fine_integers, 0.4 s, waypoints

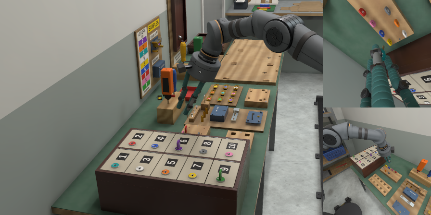R 677 -119 170, 41 1 -91, -91 0 -41, 27. Base. Camera 315 1107 755, 31 -85 -41, -95 -32 -6
67743,-11887,17036,-19906,19850,-4190,2746,0,0,0

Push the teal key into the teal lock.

72273,1785,18735,-19999,19800,-4003,2373,-3,-5,0
